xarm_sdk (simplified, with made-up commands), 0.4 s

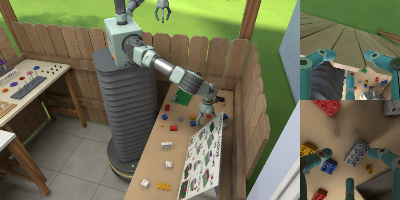R 389 -436 59, 0 0 -100, -20 -98 0, 74, tips 0 -45 146, 39 22 146, -39 23 146. L 384 269 479, 0 1 -100, 99 17 0, 59, tips 0 38 147, 33 -19 147, -33 -19 147. Base. Camera -189 -1223 1014, 21 74 -64, 95 -32 -5
right.set_servo_cartesian([389.3, -435.6, 59.3, 179.9, 0.1, -11.7])
right.set_gripper_position(442)
right.move_thumb(0.0, -44.7, 146.3)
right.move_index(39.0, 22.4, 146.3)
right.move_middle(-39.2, 22.5, 146.4)
left.set_servo_cartesian([383.7, 268.8, 479.4, 180.0, -0.3, 99.9])
left.set_gripper_position(354)
left.move_thumb(0.0, 37.7, 146.7)
left.move_index(32.5, -18.7, 146.9)
left.move_middle(-32.6, -18.7, 146.9)
base.move(0.0, 0.0, 0.0)

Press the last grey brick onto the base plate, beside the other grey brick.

right.set_servo_cartesian([394.2, -463.2, 57.8, 179.9, 0.2, -14.7])
right.set_gripper_position(441)
right.move_thumb(0.0, -44.6, 146.1)
right.move_index(38.9, 22.5, 146.4)
right.move_middle(-38.8, 22.4, 146.4)
left.set_servo_cartesian([383.6, 268.6, 479.3, 180.0, -0.3, 99.9])
left.set_gripper_position(357)
left.move_thumb(0.0, 37.9, 146.7)
left.move_index(32.8, -18.9, 146.9)
left.move_middle(-32.8, -18.9, 146.9)
base.move(0.2, 0.0, 0.0)
